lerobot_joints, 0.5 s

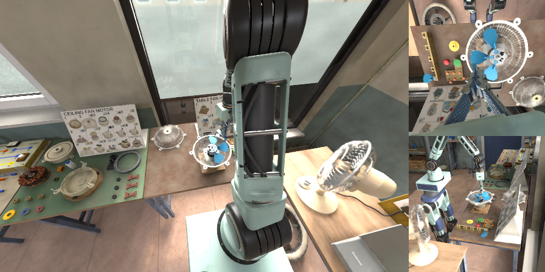R joints -6 25 -19 111 12 44 -33, 479 -77 240, 2 0 -100, -22 97 -1, 3. Torso joints 455. Base. Camera -3 121 789, 65 -12 -75, -18 -98 0
{"j1.pos": -6.2, "j2.pos": 25.3, "j3.pos": -19.3, "j4.pos": 111.0, "j5.pos": 11.7, "j6.pos": 44.4, "j7.pos": -32.6, "grip.pos": 2, "t1.pos": 455.3, "forward.pos": 0.0, "left.pos": 0.0, "turn_left.pos": 0.0}

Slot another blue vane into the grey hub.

{"j1.pos": -9.0, "j2.pos": 22.4, "j3.pos": -8.2, "j4.pos": 114.9, "j5.pos": 6.6, "j6.pos": 42.2, "j7.pos": -54.6, "grip.pos": 0, "t1.pos": 455.3, "forward.pos": -0.2, "left.pos": 0.2, "turn_left.pos": 0.0}
